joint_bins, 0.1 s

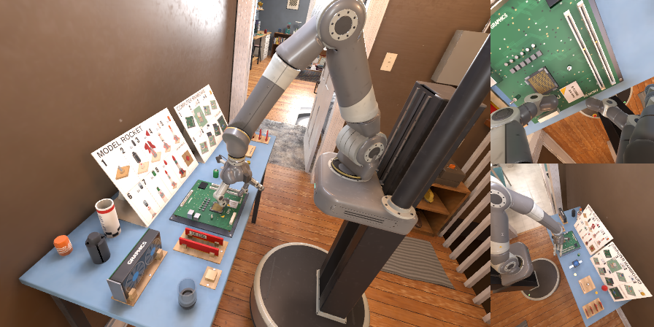R joints -33 27 -19 130 12 31 112, 441 102 51, -2 -1 -100, -54 -84 2, 45, tips 0 -36 158, 30 124 157, 0 33 160, -30 124 157. Torso joints 735. Base. Camera 283 764 672, 16 -82 -55, -96 -26 11

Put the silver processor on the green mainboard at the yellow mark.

131 126 132 129 122 125 113 76 128 128 128 128 128 128 128 128 128 128 128 128 128 128 128 128
